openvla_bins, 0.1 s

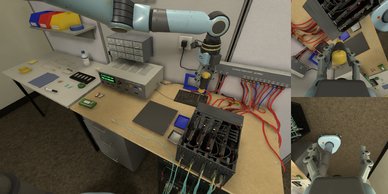R -97 517 -33, 2 74 67, -51 58 -63, 104. L 249 -67 610, 7 75 65, -94 26 -20, 32. Camera 1419, -6 -76 -65

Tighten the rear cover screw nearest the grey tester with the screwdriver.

128 128 128 128 128 128 255 128 128 129 124 94 99 0
